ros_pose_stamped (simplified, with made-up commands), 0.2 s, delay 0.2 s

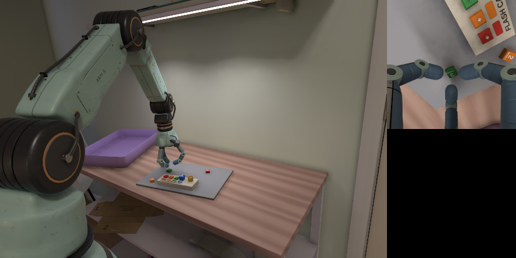R 501 212 45, 0 -2 -100, -62 78 -2, 25, tips 0 -21 133, 18 10 132, -18 10 133. Base. Camera -174 -452 476, 75 59 -29, 60 -80 -7
pose: {position: {x: 0.5010, y: 0.2118, z: 0.0452}, orientation: {x: 0.329, y: -0.944, z: 0.010, w: 0.001}}
gripper: {position: 0.0253}
thumb: {thumb_x: 0.0000, thumb_y: -0.0209, thumb_z: 0.1326}
index: {index_x: 0.0179, index_y: 0.0101, index_z: 0.1322}
middle: {middle_x: -0.0179, middle_y: 0.0101, middle_z: 0.1325}
base: {forward: 0.0000, left: 0.0000, turn_left: 0.000}

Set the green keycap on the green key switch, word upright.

pose: {position: {x: 0.5072, y: 0.2239, z: 0.0378}, orientation: {x: 0.318, y: -0.948, z: 0.008, w: -0.002}}
gripper: {position: 0.0254}
thumb: {thumb_x: 0.0000, thumb_y: -0.0211, thumb_z: 0.1335}
index: {index_x: 0.0177, index_y: 0.0101, index_z: 0.1326}
middle: {middle_x: -0.0178, middle_y: 0.0102, middle_z: 0.1328}
